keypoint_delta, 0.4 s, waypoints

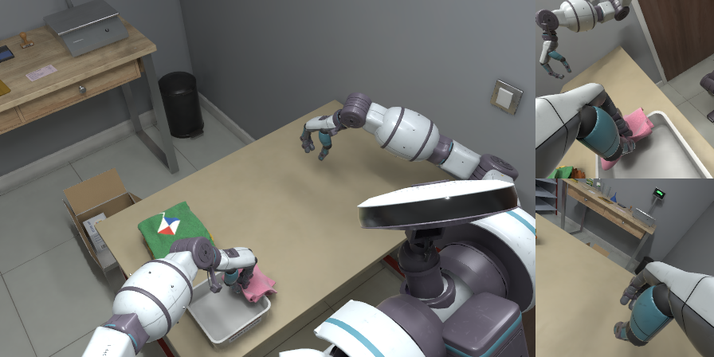R 103 1139 1276, -10 99 -4, -68 -4 73, 35, tips 22 30 153, 30 86 154, 6 86 155. L -134 1204 799, 1 100 1, -79 1 -62, 0, tips 23 -39 154, 28 -59 153, 6 -57 153. Base. Camera 1307, -4 70 71, 100 5 0

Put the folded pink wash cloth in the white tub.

R500500500t500500500i500500500m500500500 L476522478496499497496500496t500479494i500509496m500502498 B500500500
